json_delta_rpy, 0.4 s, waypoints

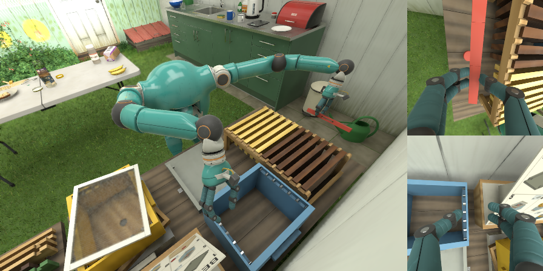R 739 -66 1020, 53 -9 -84, 23 -94 25, 46, tips 0 -32 145, 12 31 146, -12 31 146. L 425 648 889, 10 -31 -94, 22 -92 33, 11, tips 0 13 144, 12 -15 146, -12 -15 146. Base. Camera 933 -159 1528, -68 21 -70, 37 93 -8

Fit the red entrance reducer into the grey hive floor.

{"right": {"position": {"x": 0.2, "y": -0.1, "z": -0.1}, "thumb": {"thumb_x": 0.0, "thumb_y": -0.8, "thumb_z": 0.3}, "index": {"index_x": 0.0, "index_y": -0.6, "index_z": 0.4}, "middle": {"middle_x": 0.0, "middle_y": -0.7, "middle_z": 0.4}}, "left": {"position": {"x": 42.4, "y": -22.6, "z": 22.1}, "rotation": {"roll": -2.4, "pitch": -0.4, "yaw": 0.1}, "grip": 0.00, "thumb": {"thumb_x": 0.0, "thumb_y": -28.0, "thumb_z": -16.4}, "index": {"index_x": 0.0, "index_y": 24.5, "index_z": -11.5}, "middle": {"middle_x": 0.0, "middle_y": 23.3, "middle_z": -10.8}}}
